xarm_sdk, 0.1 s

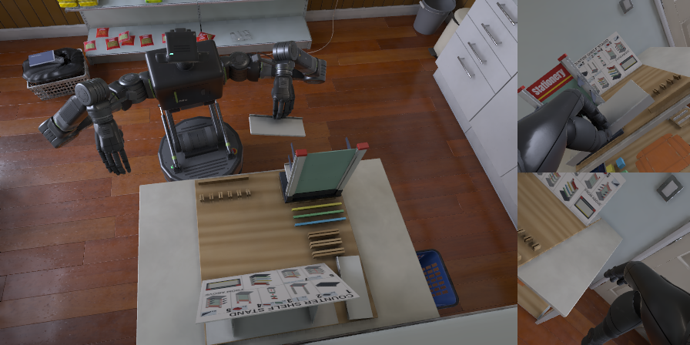R 471 -281 1035, 0 0 -100, 100 0 0, 96, tips 15 -12 123, 21 106 124, 4 106 125, -13 107 122, -28 104 102. L 448 257 1026, 31 -19 -93, -89 27 -36, 0, tips 13 -40 124, 16 -52 126, 5 -53 125, -12 -50 121, -28 -50 110. Base. Camera 1142 -81 1981, -44 19 -88, 32 95 4
right.set_servo_cartesian([471.0, -281.3, 1035.2, 179.7, -0.1, 90.0])
right.set_gripper_position(850)
right.move_thumb(15.0, -12.0, 123.1)
right.move_index(21.1, 105.7, 124.2)
right.move_middle(4.0, 106.3, 125.3)
right.move_ring(-12.5, 106.7, 121.6)
right.move_little(-28.1, 104.4, 102.2)
left.set_servo_cartesian([448.1, 257.1, 1026.0, -159.0, -5.1, -108.6])
left.set_gripper_position(0)
left.move_thumb(13.2, -39.9, 124.3)
left.move_index(16.5, -52.4, 125.5)
left.move_middle(4.7, -53.1, 124.7)
left.move_ring(-12.1, -50.3, 121.0)
left.move_little(-27.6, -49.8, 109.6)
base.move(0.0, 0.0, 0.0)

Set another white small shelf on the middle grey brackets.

right.set_servo_cartesian([471.3, -281.4, 1035.0, 179.8, -0.1, 90.0])
left.set_servo_cartesian([481.1, 303.0, 1031.6, -156.5, -2.5, -107.3])
left.move_thumb(17.9, -63.4, 114.4)
left.move_index(19.7, -37.2, 118.8)
left.move_middle(4.9, -50.1, 122.6)
left.move_ring(-11.8, -48.3, 120.2)
base.move(-0.1, -0.2, 0.0)
